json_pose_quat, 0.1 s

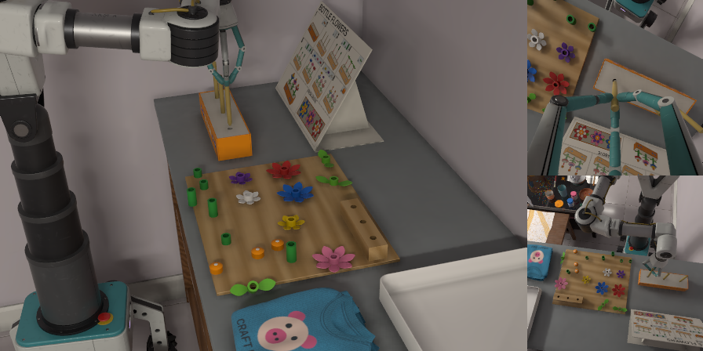R 482 96 1000, 0 0 -100, 1 100 0, 7, tips 0 -10 198, 8 5 198, -9 5 198. Base. Camera 402 -1555 1709, 8 85 -52, 99 -13 -5
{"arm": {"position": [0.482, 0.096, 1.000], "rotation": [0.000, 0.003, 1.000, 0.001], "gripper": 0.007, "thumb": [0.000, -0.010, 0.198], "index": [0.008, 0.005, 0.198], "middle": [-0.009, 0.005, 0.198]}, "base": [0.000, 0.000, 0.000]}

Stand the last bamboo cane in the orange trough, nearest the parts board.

{"arm": {"position": [0.482, 0.095, 0.986], "rotation": [0.000, 0.004, 1.000, 0.001], "gripper": 0.000, "thumb": [0.000, -0.004, 0.196], "index": [-0.002, 0.000, 0.194], "middle": [0.002, 0.000, 0.194]}}
